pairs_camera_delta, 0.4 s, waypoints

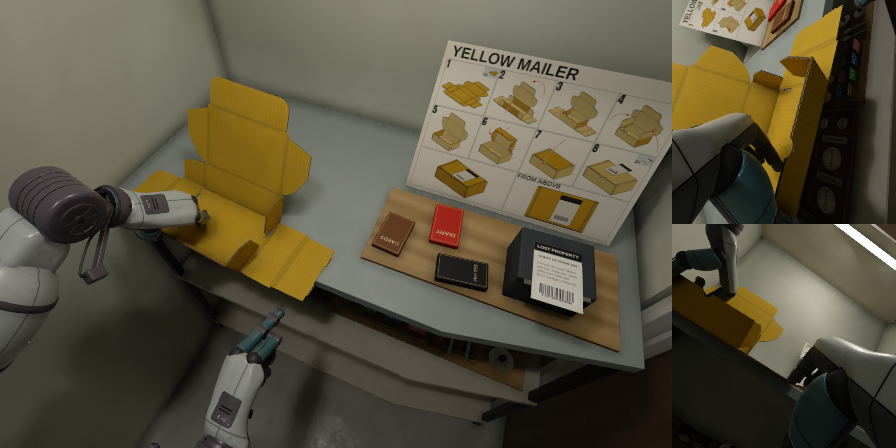R -119 221 635, 32 -21 92, 24 -92 -29, 76, tips 21 -7 153, 22 123 155, 8 55 93. L -322 8 713, -28 24 93, -87 34 -35, 42, tips 22 -15 153, 21 -101 155, 8 -54 93. Base. Camera 1463, -1 -59 -81

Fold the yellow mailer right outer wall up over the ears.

R: position x=+31 y=-31 z=+53 rotation rx=+3.2 ry=+0.9 rz=-1.3 grip=-1 thumb thumb_x=+0 thumb_y=+1 thumb_z=+0 index index_x=+0 index_y=-1 index_z=+0 middle middle_x=+0 middle_y=+0 middle_z=+0 | L: position x=-2 y=+5 z=+8 rotation rx=-1.2 ry=-1.1 rz=+0.7 grip=+1 thumb thumb_x=+0 thumb_y=+0 thumb_z=+0 index index_x=+2 index_y=-2 index_z=+0 middle middle_x=+0 middle_y=+0 middle_z=+0 | base forward=+0 left=+0 turn_left=+0.0
